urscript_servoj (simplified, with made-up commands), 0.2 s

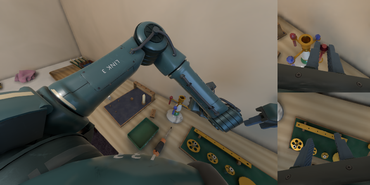R joints 105 54 -105 105 90 -72 -149, 504 -239 240, 24 9 -97, 34 -94 0, 44. L joints 108 -8 -122 94 55 -88 -51, 531 -20 233, 81 30 -50, 34 -94 0, 17. Torso joints 441. Base. Head 32 42. Camera 100 45 576, 63 40 -67, 54 -84 0
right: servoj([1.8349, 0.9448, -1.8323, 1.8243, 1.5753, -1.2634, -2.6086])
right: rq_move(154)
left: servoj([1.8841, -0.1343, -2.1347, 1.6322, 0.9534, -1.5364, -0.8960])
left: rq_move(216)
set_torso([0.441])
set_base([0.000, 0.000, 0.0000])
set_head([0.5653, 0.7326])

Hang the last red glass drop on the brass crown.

left: servoj([1.8684, -0.1357, -2.1462, 1.6059, 0.9395, -1.5177, -0.9047])
left: rq_move(255)
set_base([0.000, 0.000, 0.0001])
